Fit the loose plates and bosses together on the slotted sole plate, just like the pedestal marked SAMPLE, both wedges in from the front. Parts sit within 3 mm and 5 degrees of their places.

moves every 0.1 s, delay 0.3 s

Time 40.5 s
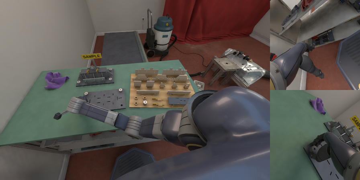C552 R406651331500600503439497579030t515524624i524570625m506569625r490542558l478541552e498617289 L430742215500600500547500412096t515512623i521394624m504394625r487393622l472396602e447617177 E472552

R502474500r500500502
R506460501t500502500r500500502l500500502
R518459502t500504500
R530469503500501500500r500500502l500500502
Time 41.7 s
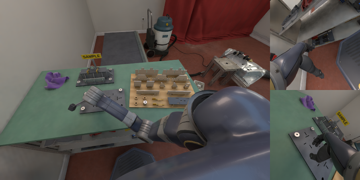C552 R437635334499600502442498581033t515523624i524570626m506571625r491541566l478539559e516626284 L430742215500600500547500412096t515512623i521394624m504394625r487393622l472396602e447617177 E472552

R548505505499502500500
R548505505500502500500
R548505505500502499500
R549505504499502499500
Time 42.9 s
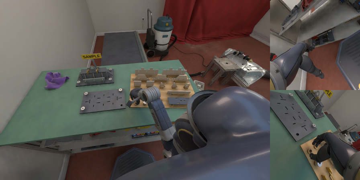C552 R502642341500600500450500586033t515523624i524570626m506571625r491541566l478539559e543629258 L429742215500600500547500412096t515512623i521394624m504394625r487393622l472396602e446617177 E472552

R511501501
hold
hold
hold
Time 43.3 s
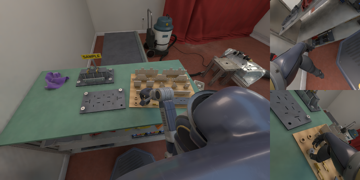C552 R514643343500600501451499587033t515523624i524570626m506571625r491541566l478539559e542629255 L429742215500600500547500412096t515512623i521394624m504394625r487393622l472396602e446617177 E472552

hold
R499500500
hold
hold
R500500500
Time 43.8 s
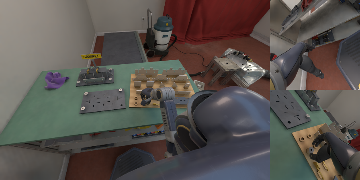C552 R514643343500600501451500587033t515523624i524570626m506571625r491541566l478539559e542629255 L429742215500600500547500412096t515512623i521394624m504394625r487393622l472396602e446617177 E472552

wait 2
R500506500
R501512500
R501514499
R501512499
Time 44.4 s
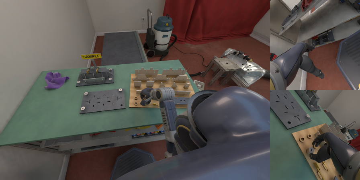C552 R514644343500600500451500587033t515523624i524570626m506571625r491541566l478539559e543629255 L429742215500600500547500412096t515512623i521394624m504394625r487393622l472396602e446617177 E472552

R500507500
hold
hold
hold
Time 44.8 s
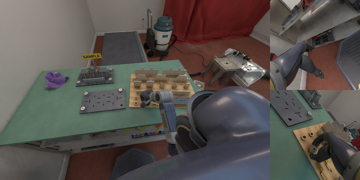C552 R514649343500600500451500587033t515523624i524570626m506571625r491541566l478539559e544628252 L429742215500600500547500412096t515512623i521394624m504394625r487393622l472396602e446617177 E472552

Rt500504500i500494500m500495500
hold
Rt500504500i500494500m500495500
Rt500504500i500494500m500495500
Rt500504500i500494500m500495500
Rt500499500i500494500m500495500
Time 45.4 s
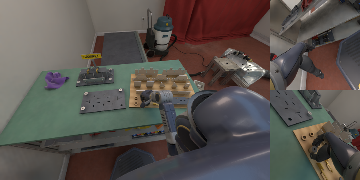C552 R514649343500600501451500587025t515526624i524565626m506567625r491541566l478539559e544628252 L429742215500600500547500412096t515512623i521394624m504394625r487393622l472396602e446617177 E472552

Ri499499500m500494500
Rt500505499i499497499m500498499
Rt501514497i499495498m500497498r500500497l501500498
Rt501516496i499493497
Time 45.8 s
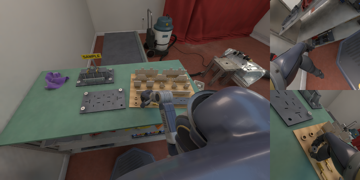C552 R514649343500600501451499587020t515526625i525561626m506562626r491541566l478539559e544628252 L429742215500600500547500412096t515512623i521394624m504394625r487393622l472396602e446617177 E472552

Ri499494498m500496498l501500497
Rt501513497i498493498m500494498r499500497
Rl500500498
Rr500500497l500500498
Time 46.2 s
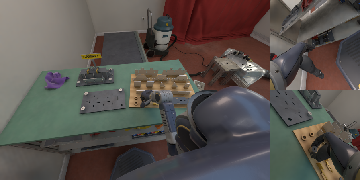C552 R514649343500600500451500587018t515528624i524560626m506562625r491541564l479539557e544628252 L429742215500600500547500412096t515512623i521394624m504394625r487393622l472396602e446617177 E472552

hold
Rr500501497l500501498
R500493500
R500482500r500501497l500501498
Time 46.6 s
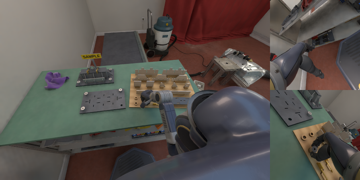C552 R514649343500600501451500587018t515528624i524561626m507562626r490540561l479539555e544628252 L429742215500600500547500412096t515512623i521394624m504394625r487393622l472396602e446617177 E472552

R493474500
R481471499500499500500t502514496i499492497m499494497r500501498l500501498
R469480497500497500500t502516496i499491497m499493497
R459496497500496500500t502517495i499490497m499492496r499501499
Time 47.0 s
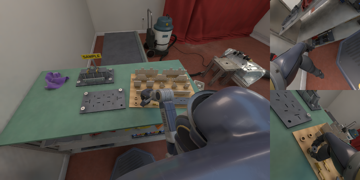C552 R513642343500600501451499587018t515528624i524561626m507562626r490542558l478541552e542629256 L429742215500600500547500412096t515512623i521394624m504394625r487393622l472396602e446617177 E472552

R454508497500495500500t502518495
R454512497500495500500
R456512496500495500500i497490497r500501499
R457512496500495501500
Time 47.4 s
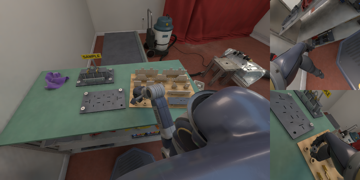C552 R496639342500600501446500584017t515529624i525560626m506561625r490542556l478542551e540630263 L429742215500600500547500412096t515512623i521394624m504394625r487393622l472396602e447617177 E472552

R462511497500496501500
R469508498500496500500
R480504498
R492502498501499501500
